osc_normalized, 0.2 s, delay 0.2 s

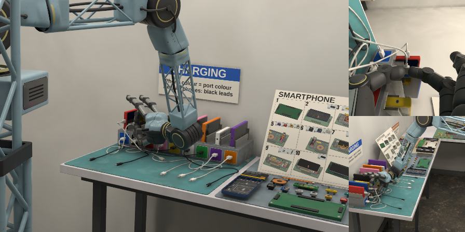R 813 -212 101, 66 75 -6, 9 0 100, 4, tips 0 -16 159, 30 95 176, 0 12 161, -30 95 176. Camera -938 -542 495, 97 10 -20, 12 -99 5

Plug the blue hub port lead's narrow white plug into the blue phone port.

[0.012, -0.001, 0.004, 0.000, 0.000, 0.000, 1.00, 0.000, 0.000, 0.000, 0.000, 0.000, 0.000, 0.000, 0.000, 0.000, 0.000, 0.000, 0.000]
